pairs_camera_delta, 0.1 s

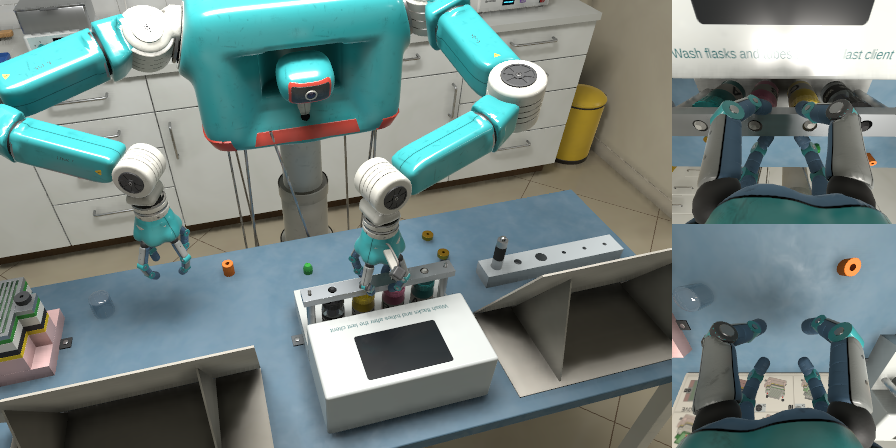R -319 73 1009, 2 76 66, 86 33 -40, 54, tips 0 -34 123, 34 0 123, 0 34 123, -34 0 123. L 76 102 954, 2 75 66, -51 57 -64, 39, tips 0 26 121, 27 0 122, 0 -26 122, -26 0 122. Base. Camera 838, -2 -76 -65

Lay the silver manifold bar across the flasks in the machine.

R: position x=+0 y=+0 z=+0 grip=+1 thumb thumb_x=+0 thumb_y=+0 thumb_z=+0 index index_x=+0 index_y=+0 index_z=+0 middle middle_x=+0 middle_y=+0 middle_z=+0 ring ring_x=+1 ring_y=+0 ring_z=+0 | L: position x=+0 y=+0 z=+1 rotation rx=+0.0 ry=+0.0 rz=+0.0 grip=-15 thumb thumb_x=+0 thumb_y=-15 thumb_z=-6 index index_x=-23 index_y=+0 index_z=-12 middle middle_x=+1 middle_y=+22 middle_z=-11 ring ring_x=+22 ring_y=+0 ring_z=-12 | base forward=+0 left=+0 turn_left=+0.0
